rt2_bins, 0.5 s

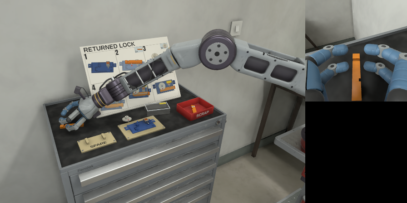R 1002 -566 28, 83 -27 -48, -31 -95 -1, 26, tips 18 -21 131, 18 22 130, -18 22 130, -18 -22 130. Base. Camera 1059 246 525, -42 -77 -48, -88 48 1

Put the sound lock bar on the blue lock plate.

0 129 128 124 128 128 128 231 128 130 128 128 123 128 128 123 128 128 133 128 128 128 128
